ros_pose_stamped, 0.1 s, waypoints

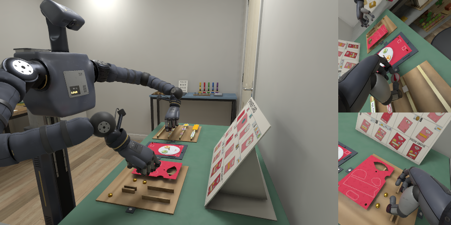R 521 -183 59, -16 32 -94, 97 20 -9, 17, tips 17 25 106, 17 70 107, 7 44 75, -10 40 66, -21 39 60. L 471 259 43, 0 0 -100, -4 100 0, 12, tips 18 -28 106, 17 -66 107, 7 -44 66, -10 -41 59, -22 -41 53. Camera 798 -727 412, -31 92 -24, 95 31 -2
right_pose: {position: {x: 0.5210, y: -0.1826, z: 0.0593}, orientation: {x: -0.627, y: -0.758, z: -0.074, w: 0.164}}
right_gripper: {position: 0.0171}
right_thumb: {thumb_x: 0.0172, thumb_y: 0.0245, thumb_z: 0.1062}
right_index: {index_x: 0.0171, index_y: 0.0696, index_z: 0.1073}
right_middle: {middle_x: 0.0066, middle_y: 0.0437, middle_z: 0.0747}
right_ring: {ring_x: -0.0098, ring_y: 0.0402, ring_z: 0.0659}
right_little: {little_x: -0.0213, little_y: 0.0392, little_z: 0.0595}
left_pose: {position: {x: 0.4715, y: 0.2594, z: 0.0433}, orientation: {x: 0.020, y: -1.000, z: -0.002, w: 0.002}}
left_gripper: {position: 0.0119}
left_thumb: {thumb_x: 0.0175, thumb_y: -0.0282, thumb_z: 0.1060}
left_index: {index_x: 0.0174, index_y: -0.0663, index_z: 0.1074}
left_middle: {middle_x: 0.0067, middle_y: -0.0440, middle_z: 0.0658}
left_ring: {ring_x: -0.0097, ring_y: -0.0415, ring_z: 0.0588}
left_little: {little_x: -0.0216, little_y: -0.0409, little_z: 0.0532}

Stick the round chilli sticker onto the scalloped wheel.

right_pose: {position: {x: 0.5207, y: -0.1826, z: 0.0588}, orientation: {x: -0.630, y: -0.755, z: -0.076, w: 0.164}}
right_gripper: {position: 0.0173}
right_thumb: {thumb_x: 0.0175, thumb_y: 0.0243, thumb_z: 0.1062}
right_index: {index_x: 0.0169, index_y: 0.0690, index_z: 0.1082}
right_middle: {middle_x: 0.0066, middle_y: 0.0437, middle_z: 0.0748}
right_ring: {ring_x: -0.0098, ring_y: 0.0402, ring_z: 0.0660}
right_little: {little_x: -0.0211, little_y: 0.0394, little_z: 0.0590}
left_pose: {position: {x: 0.5255, y: 0.1573, z: 0.0391}, orientation: {x: 0.023, y: -1.000, z: 0.000, w: -0.002}}
left_gripper: {position: 0.0000}
left_thumb: {thumb_x: 0.0175, thumb_y: -0.0312, thumb_z: 0.1050}
left_index: {index_x: 0.0184, index_y: -0.0612, index_z: 0.1054}
left_middle: {middle_x: 0.0066, middle_y: -0.0452, middle_z: 0.0643}
left_ring: {ring_x: -0.0106, ring_y: -0.0425, ring_z: 0.0568}
left_little: {little_x: -0.0213, little_y: -0.0408, little_z: 0.0532}
